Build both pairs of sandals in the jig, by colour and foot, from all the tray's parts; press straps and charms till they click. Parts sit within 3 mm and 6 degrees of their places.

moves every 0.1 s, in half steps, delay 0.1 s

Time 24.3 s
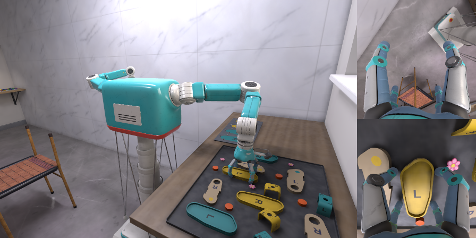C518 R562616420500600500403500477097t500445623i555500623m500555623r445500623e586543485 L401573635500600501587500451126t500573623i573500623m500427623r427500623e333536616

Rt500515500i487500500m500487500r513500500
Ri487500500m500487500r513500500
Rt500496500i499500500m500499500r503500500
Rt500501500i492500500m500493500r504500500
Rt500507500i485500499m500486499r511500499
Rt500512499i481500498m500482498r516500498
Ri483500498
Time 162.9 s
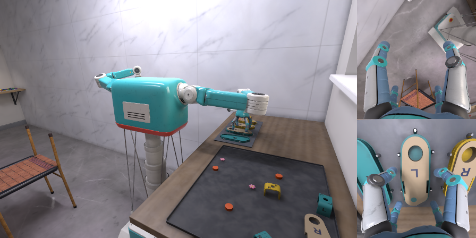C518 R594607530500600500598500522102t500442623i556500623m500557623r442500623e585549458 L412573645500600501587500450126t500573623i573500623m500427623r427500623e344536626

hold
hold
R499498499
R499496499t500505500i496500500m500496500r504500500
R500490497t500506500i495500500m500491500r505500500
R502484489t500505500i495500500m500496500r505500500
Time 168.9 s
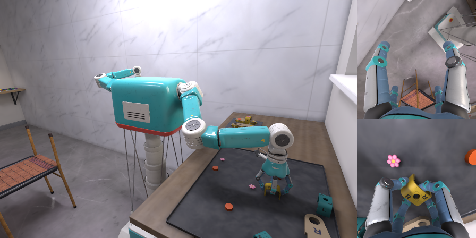C518 R579614391500600501591500459046t500471623i511500617m500530623r488500618e512567418 L412573645500600501587500450126t500573623i573500623m500427623r427500623e344536626

R511430533500492500500
R518424558500484500500
R527444588500476500500
R532472611500470500500
R535490627500466500500
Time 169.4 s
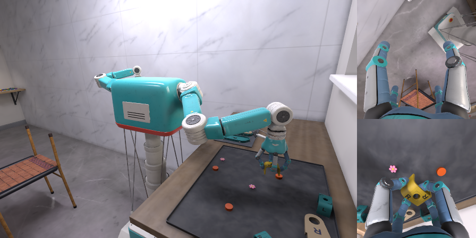C518 R584598410500600500597500476046t500471623i512500618m500530623r488500618e514562416 L412573645500600501587500450126t500573623i573500623m500427623r427500623e344536626

R534496631500466500500
R534498634501466501500
R534498631501466501500
R532498633501464501500
R531498634503464500500
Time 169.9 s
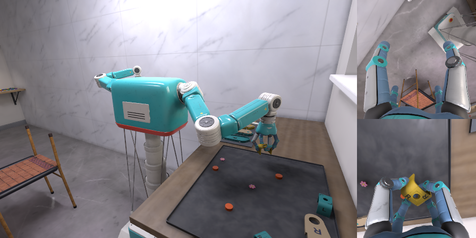C518 R592598446500600499600500508046t500471623i512500618m500530623r488500618e529565418 L412573645500600501587500450126t500573623i573500623m500427623r427500623e344536626

R532498633501466499500
R529498633500466500500e594482524
R527498633500464500500e598466528
R527498633501464501500
R525498634503466500500
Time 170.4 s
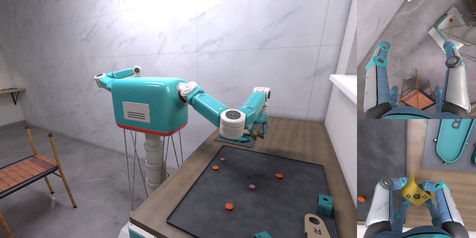C518 R599598482500600499592501540046t500471623i512500618m500530623r488500618e555560427 L412573645500600501587500450126t500573623i573500623m500427623r427500623e344536626

R525496634501466499500e602486569
R524498633500464500500e600478580
R522498629501466501500e593458588
R518496615503470500500
R515496601503474500500
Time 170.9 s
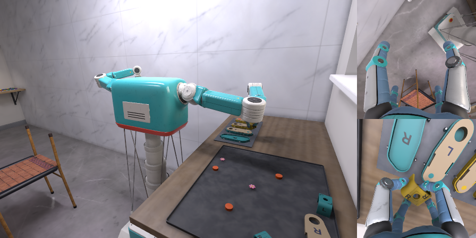C518 R604598518500600499575501566046t500471623i512500618m500530623r488500618e580550450 L412573645500600501587500450126t500573623i573500623m500427623r427500623e344536626

R514498590503476500500
R514504584503478500500
R512512577500480500500
R512514574500480500500
R510524573503480500500
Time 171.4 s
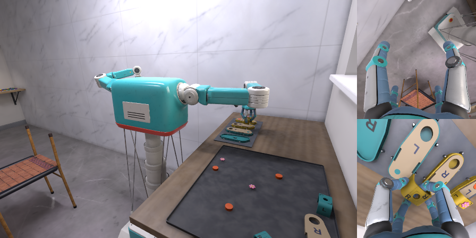C518 R607600540500600499560501580046t500471623i512500618m500530623r488500618e591548470 L412573645500600501587500450126t500573623i573500623m500427623r427500623e344536626

R509534569503482500500
R506530548500488500500
R503516524500494500500
R499506507
R497500500501498499500
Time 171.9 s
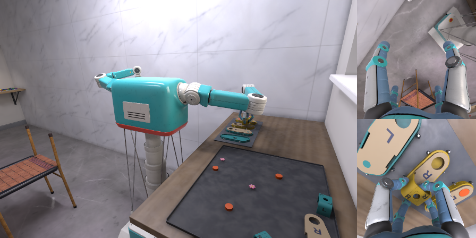C518 R608606551500600500552500586046t500471623i512500618m500530623r488500618e593557480 L412573645500600501587500450126t500573623i573500623m500427623r427500623e344536626

hold
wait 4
R500496497
hold
hold
R499498499
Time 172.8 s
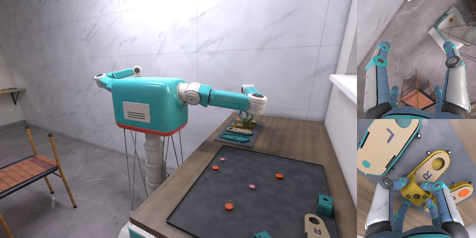C518 R607606551500600500551500586046t500471623i512500618m500530623r488500618e593557480 L412573645500600501587500450126t500573623i573500623m500427623r427500623e344536626

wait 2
R499498501495500493500
R496498504491500486500
R496502504489500485500
R497506503489500485500
R496508502494500489500
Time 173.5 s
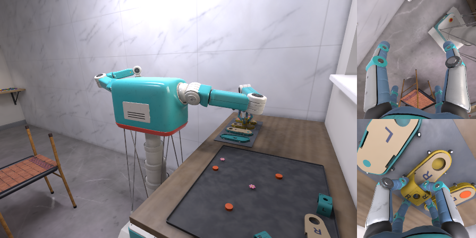C518 R607606551508600495551500586046t500471623i512500618m500530623r488500618e593557482 L412573645500600501587500450126t500573623i573500623m500427623r427500623e344536626

R497506500
R497504500501500501500
R496500502503500505500
R497500500506500511500
R503500497511500515500
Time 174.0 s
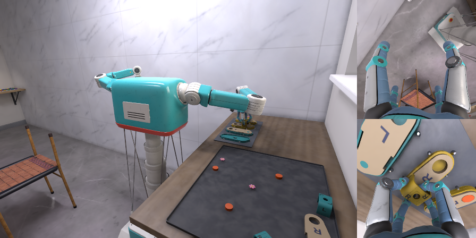C518 R606608552510599494551500586046t500471623i512500618m500530623r488500618e593559483 L412573645500600501587500450126t500573623i573500623m500427623r427500623e344536626

R505502494511502515500
R505506494508502512500
R504508496505500507500m501473489
R501506499m501473489
Rm501473489
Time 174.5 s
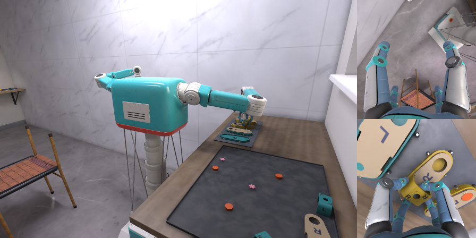C518 R607610551500600500552500586046t500471623i512500618m500530623r489500618e593559480 L412573645500600501587500450126t500573623i573500623m500427623r427500623e344536626

Rm501473489
Rm501473489
Rm501473489
Rm501473489
Rm501473489
Rm501473489
Rm502473489
Rt500522491i493500496m501469487r507500496
R500504497t500532483i481500486m501458474r519500486
R500508497t500536478i476500480m501453466r524500479
R500514500i478500483m501453466r522500482
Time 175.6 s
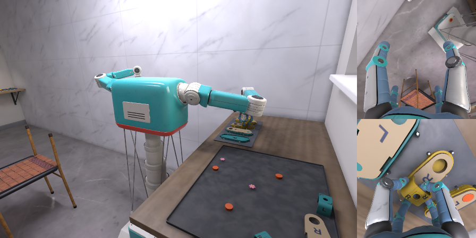C518 R607611551500600500552500586045t500472623i508500616m500530622r492500616e593560480 L412573645500600501587500450126t500573623i573500623m500427623r427500623e344536626

R500520500i482500487m501453468r518500486
R500522500i485500489m501454468r515500489
R501526499499500501500t500535479i482500485m500454469r518500485
hold
R499524499
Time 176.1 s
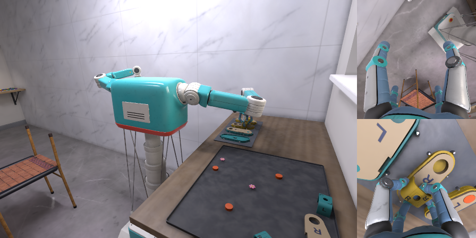C518 R607612551500600500552500586044t500472622i504500614m500530621r495500614e592560480 L412573645500600501587500450126t500573623i573500623m500427623r427500623e344536626

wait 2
R499516499t500523490i489500492m500468486r512500492
R499508499t500504499i498500499m500493499r502500499
R499502499t500499500i501500500m500500501r499500500
R499498499t500498500i501500500m500501501r499500500
Rt500497500i502500499m500502500r498500499
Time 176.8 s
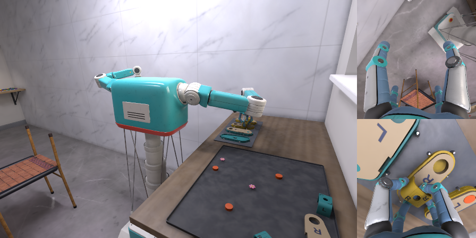C518 R607612551499600500552500586049t500470622i507500615m500532622r492500615e593560480 L412573645500600501587500450126t500573623i573500623m500427623r427500623e344536626

Rt500494500i509500502m500505500r491500502
Rt500489501i527500506m500510500r474500506
Rt500492501i530500507r473500507
Rt500498501i522500506m500503501r480500506
R501494499m500498500r490500503
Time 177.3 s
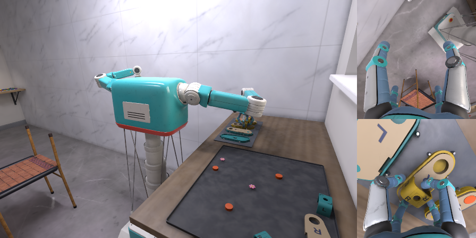C518 R607612551499600500552500586067t500460623i530500621m500541623r471500621e593560480 L412573645500600501587500450126t500573623i573500623m500427623r427500623e344536626

R501480499i506500502r493500502
R500464497i505500501m500497500r494500501
R498448487i502500500r497500500
R498446469500502500500r499500500
R497462436500504500500i499500500
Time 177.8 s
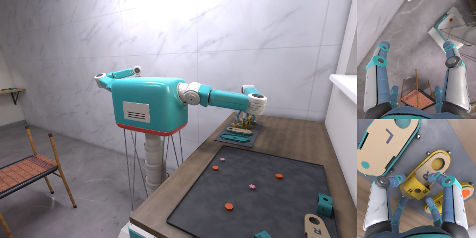C518 R607603550499600500552500586062t500462623i539500623m500538623r462500623e593554477 L412573645500600501587500450126t500573623i573500623m500427623r427500623e344536626

R496484414501506501500
R495494418e470414428
R493496435500504500500e473420449
R492498445e473460455
R492502445e474514453
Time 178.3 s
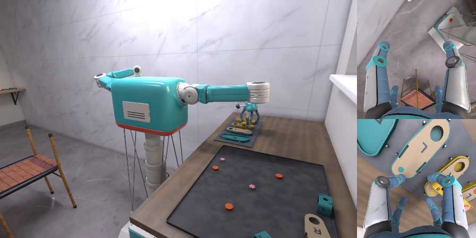C518 R607600532499600501555500583062t500462623i538500623m500538623r462500623e588538463 L412573645500600501587500450126t500573623i573500623m500427623r427500623e344536626

R491500431499504501500e468558440 Le499498499
R487500403500506500500e447578421
R481498382500508500500
R476496370499510499500
R472498369499510499500
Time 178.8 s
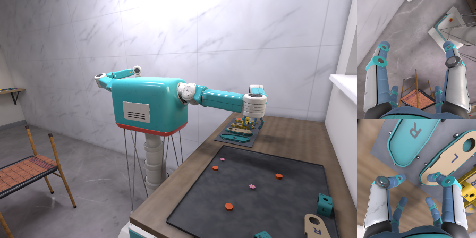C518 R604600506499600501559500580062t500462623i538500623m500538623r462500623e570553438 L412573645500600501587500450126t500573623i573500623m500427623r427500623e344536626

R468498370499508499500
R464498372497508500500
R458498372499508501500e389526447
R457498377500508500500
R453500378500508500500
